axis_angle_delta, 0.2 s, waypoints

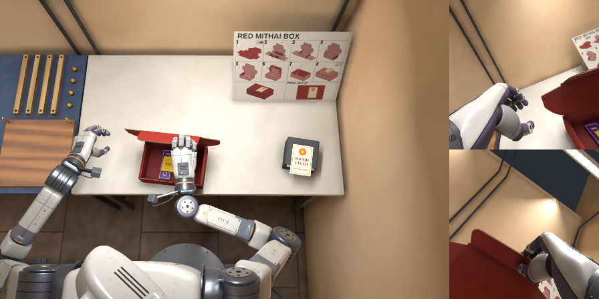R 513 -32 1046, 84 12 -52, 53 0 85, 0, tips 16 39 124, 22 51 126, 3 51 125, -13 50 122, -28 50 110. L 517 216 1006, 35 -31 -88, -94 -7 -34, 34, tips 15 -23 124, 21 -71 125, 4 -71 125, -13 -72 121, -28 -74 109. Base. Camera 134 -192 2188, 29 1 -96, 2 -100 0

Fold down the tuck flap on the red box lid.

right position: 0.1 -0.1 -1.4; rotation: 0.04 -1.00 0.00 3.6; thumb: 0.1 1.5 -0.5; index: -0.2 -1.2 -0.5; middle: 0.1 -0.5 -0.2; ring: 0.1 -0.4 -0.2; little: 0.0 -0.2 0.0
left position: 0.2 0.0 -0.1; rotation: 0.18 0.98 0.10 0.1; thumb: 0.0 0.0 0.0; index: 0.0 0.0 0.0; middle: 0.0 0.0 0.0; ring: 0.0 0.0 0.0; little: 0.0 0.0 0.0
base: 0.0 0.0 0.0
